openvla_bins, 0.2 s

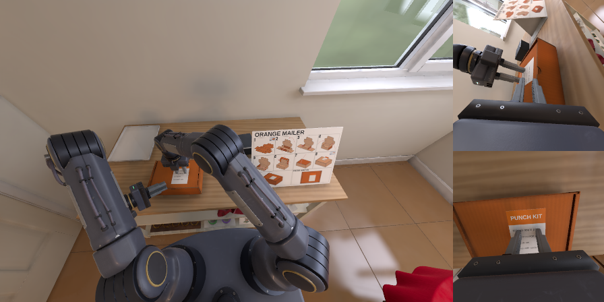R -225 98 745, 0 61 79, 100 -3 2, 30. L -287 160 688, 77 -32 55, 2 87 49, 15. Base. Head -6 51. Camera 730, 0 -63 -78

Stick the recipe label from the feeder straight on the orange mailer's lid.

128 139 119 128 128 128 70 128 128 128 128 128 128 37 128 128 128 128 128
